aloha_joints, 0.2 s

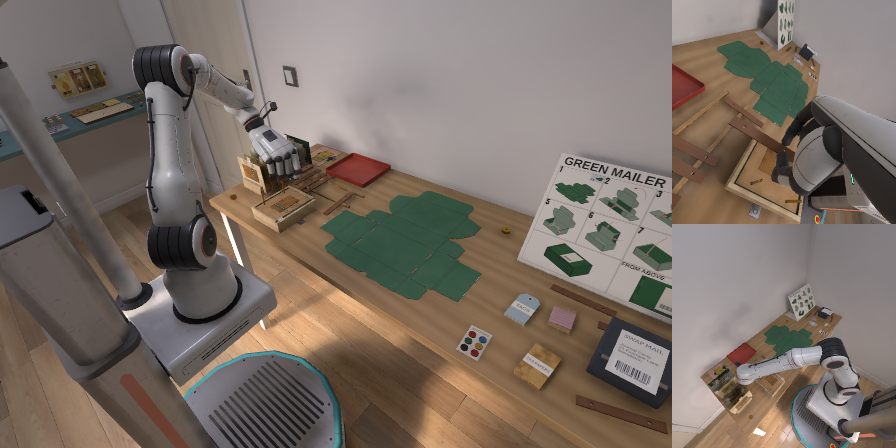R joints -37 24 99 -60 100 110, 517 195 127, 3 -1 -100, -4 -100 1, 5, tips 24 47 155, 26 82 157, 9 64 89, -15 61 80, -31 59 72. Torso joints 477. Base. Camera -144 -701 749, 55 58 -60, 66 -74 -10
[-0.654, 0.413, 1.728, -1.051, 1.751, 1.911, 0.03, 0.024, 0.047, 0.155, 0.026, 0.082, 0.157, 0.009, 0.064, 0.089, -0.015, 0.061, 0.080, -0.031, 0.059, 0.072, 0.477, 0.000, 0.000, 0.000]

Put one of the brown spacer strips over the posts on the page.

[-0.740, 0.373, 1.799, -1.008, 1.757, 1.982, 0.00, 0.025, 0.060, 0.149, 0.028, 0.070, 0.151, 0.009, 0.064, 0.089, -0.015, 0.061, 0.080, -0.030, 0.059, 0.073, 0.477, 0.000, 0.000, 0.000]
